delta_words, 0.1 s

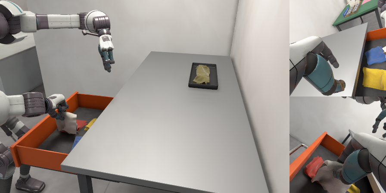R -391 579 969, 12 92 36, 20 -38 90, 0, tips 22 49 152, 25 70 154, 9 56 79. L -194 410 1172, 7 98 -17, -38 18 91, 23, tips 21 -28 153, 23 -88 155, 9 -54 93. Base. Camera 1435, 0 44 90, 100 0 0

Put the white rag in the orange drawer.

R left 3 down 9 near 10 tipaway 1t502518493i503482493m500500500 L right 0 open 1t500500500i499500499m500500500 B500500500
